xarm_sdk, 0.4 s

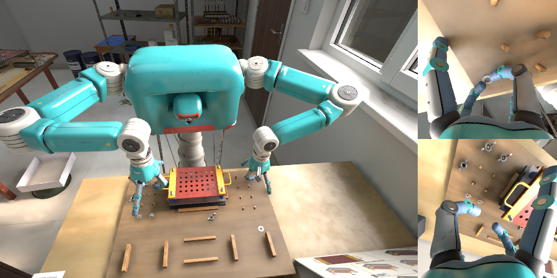R 390 -139 137, 3 -1 -100, 32 95 -1, 31, tips 0 -24 111, 96 0 108, 0 21 111, -96 0 109. L 306 253 13, 0 0 -100, 40 -92 0, 14, tips 0 14 111, 81 0 119, 0 -13 111, -81 0 119. Base. Camera 767 -1 671, -73 10 -67, 12 99 1
right.set_servo_cartesian([390.2, -139.2, 137.0, -179.7, 1.7, 161.3])
right.set_gripper_position(208)
right.move_thumb(0.0, -23.6, 111.5)
right.move_index(96.3, 0.0, 108.3)
right.move_middle(0.0, 20.7, 111.0)
right.move_ring(-95.7, 0.0, 109.1)
left.set_servo_cartesian([306.5, 253.2, 12.9, 180.0, -0.3, 23.8])
left.set_gripper_position(92)
left.move_thumb(0.0, 13.9, 110.6)
left.move_index(81.1, 0.0, 118.8)
left.move_middle(0.0, -13.1, 110.7)
left.move_ring(-80.9, 0.0, 119.4)
base.move(0.0, 0.0, 0.0)

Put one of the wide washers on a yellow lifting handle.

right.set_servo_cartesian([399.9, -153.7, 137.3, -179.9, 0.9, 158.2])
right.set_gripper_position(194)
right.move_thumb(0.0, -21.1, 111.0)
right.move_index(95.4, 0.0, 108.9)
right.move_middle(0.0, 21.6, 110.7)
right.move_ring(-96.7, 0.0, 108.5)
left.set_servo_cartesian([307.9, 249.5, 33.0, 180.0, -0.2, 19.3])
left.set_gripper_position(0)
left.move_thumb(0.0, 10.2, 108.9)
left.move_index(79.8, 0.0, 119.4)
left.move_middle(0.0, -8.4, 107.4)
left.move_ring(-80.5, 0.0, 119.7)
base.move(0.1, 0.0, 0.0)
